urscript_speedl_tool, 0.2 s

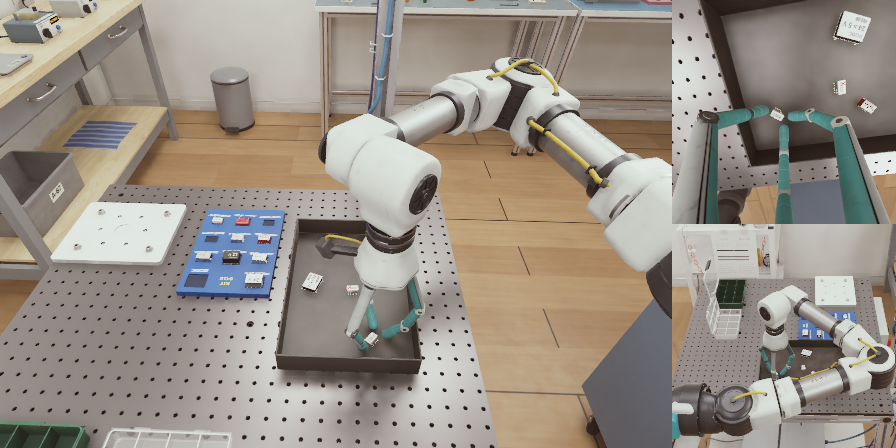R 67 565 373, 0 100 0, 64 0 76, 27, tips 0 -33 200, 12 7 199, -12 7 199. Base. Camera 1482, 0 67 74, 100 -1 0

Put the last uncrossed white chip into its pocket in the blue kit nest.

speedl(in_tool([0.000, 0.000, 0.004, 0.00, 0.00, 0.00]), a=5)
rq_move(216)
set_thumb([0.000, 0.010, 0.000])
set_index([-0.005, -0.002, 0.003])
set_middle([0.005, -0.002, 0.003])
set_base([0.000, 0.000, 0.00])
